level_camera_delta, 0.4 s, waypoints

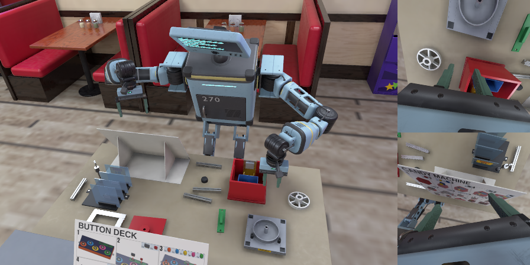R -342 728 1197, 3 98 -17, -98 0 -20, 110. L 266 924 896, 0 100 0, -97 0 23, 45. Base. Camera 1074, -3 58 81, 100 5 0

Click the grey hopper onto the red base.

R500500501 L500500501 B534543501
